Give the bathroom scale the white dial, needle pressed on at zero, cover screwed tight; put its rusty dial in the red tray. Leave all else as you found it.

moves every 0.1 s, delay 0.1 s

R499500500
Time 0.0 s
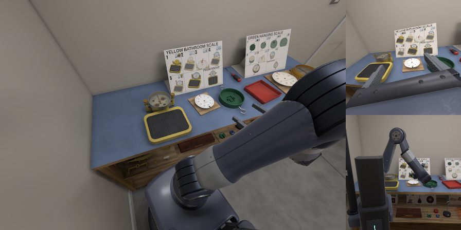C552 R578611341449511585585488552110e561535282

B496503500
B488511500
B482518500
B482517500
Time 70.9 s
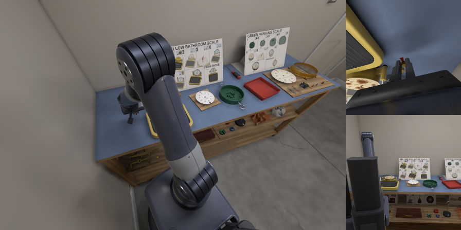C552 R442657372487591540405501467013e484539311

R499520498
R501514500499500500500
R501507500
R501502500
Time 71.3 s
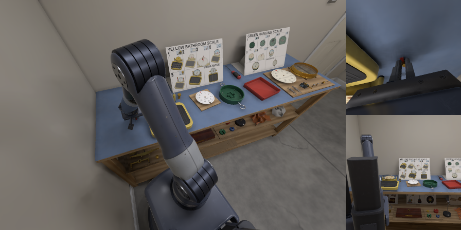C552 R441665371487591539406500467013e481542314

R501501499500500500515
R501501500500500500513
hold
hold
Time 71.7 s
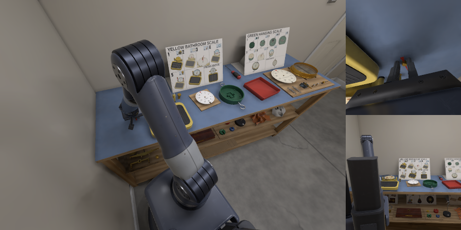C552 R441666371487591539406500467025e481542314

hold
hold
R500489500
R501477501501501502500
R509470504503506509500
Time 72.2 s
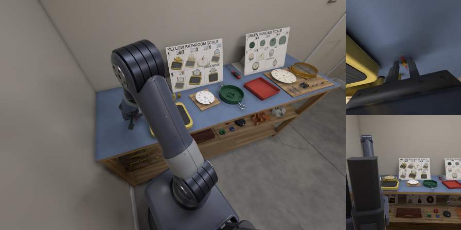C552 R441664371487591539406500467026e482541313

R519470506505513517503
R530468505506519528500
R538467504507523536495
R545470505505525538500
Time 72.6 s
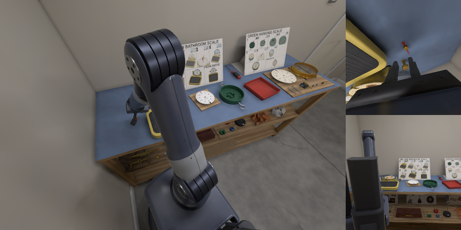C552 R451649374468580551405470488029e498531304

R548477508502524535500
R550487512499523532500
R552496515497522529500
R553500512495521528500
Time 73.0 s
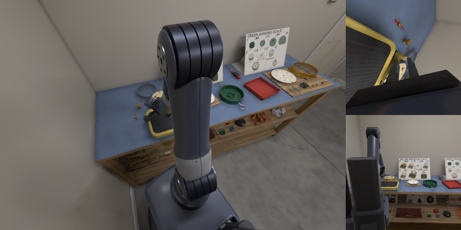C552 R469641377454561565429431514024e508530304

R552500507494519528500
R540500502495514523500
R526499500496510516500
R512499499498505508500
